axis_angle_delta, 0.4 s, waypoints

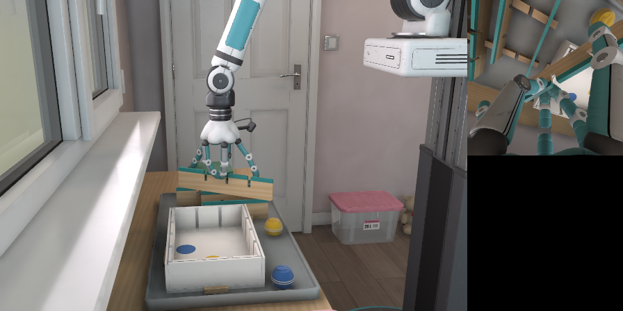R 571 58 890, 0 0 -100, 37 93 0, 2, tips 0 -8 145, 89 -29 145, 5 8 146, -6 8 146, -100 -32 140. Base. Camera 512 1178 1256, 2 -96 -27, -100 -2 -1

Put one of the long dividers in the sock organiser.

position: -0.4 6.4 0.0; rotation: 0.02 0.00 -1.00 26.1; gripper: 1.8; thumb: 0.0 2.7 -2.2; index: 0.0 0.0 0.0; middle: -1.4 -2.1 -1.8; ring: 1.5 -2.1 -1.9; little: 0.0 0.0 0.0
base: 0.0 0.0 0.0
